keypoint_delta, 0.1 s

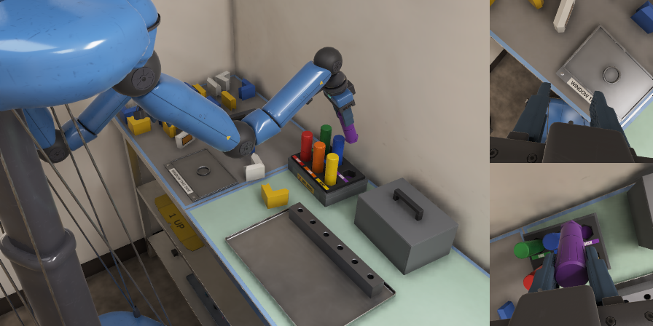R 274 825 1257, 32 92 21, 37 8 -92, 35. L -290 891 1366, 15 94 31, 90 0 -44, 50. Base. Camera 1104, -2 62 79, 100 3 0

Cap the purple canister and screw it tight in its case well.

R498498500505499493498498510 L499500501499500500499500500 B488465523
